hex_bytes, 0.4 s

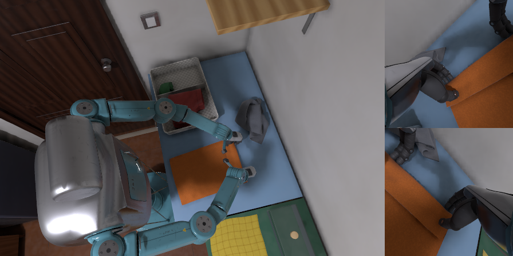R 173 1214 214, -17 98 -5, 93 18 31, 32, tips 15 23 124, 21 70 125, 4 70 125. L 124 1215 388, -17 98 -6, -93 -18 -31, 32, tips 15 -23 124, 21 -71 125, 4 -71 125. Base. Camera 2044, -7 93 37, 100 7 0

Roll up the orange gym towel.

80380E859800800800AB18008008008008008008008008008067EC858800800800A9C800800800800800800800800800800800800
